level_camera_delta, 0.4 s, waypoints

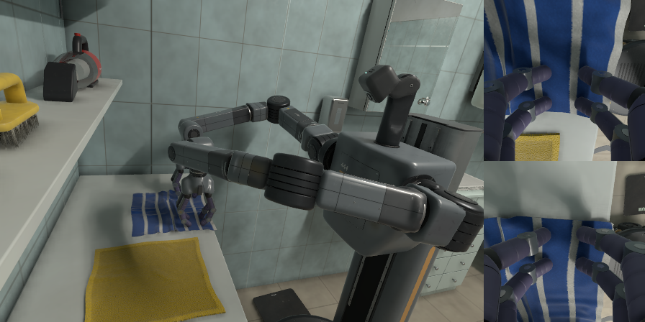R -168 565 1071, -1 100 0, 95 1 30, 30, tips 22 -25 176, 22 24 176, -22 24 176, -22 -26 176. L -105 565 872, 0 100 0, 95 0 31, 32, tips 22 26 176, 22 -25 176, -22 -26 176, -22 24 176. Camera 1445, 4 35 94, 99 -11 0

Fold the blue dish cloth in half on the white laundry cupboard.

R517503505500500500504t500500500i500504501m500504501r500501500 L518504506500500499500t500499500i500500500m500500500r500503501
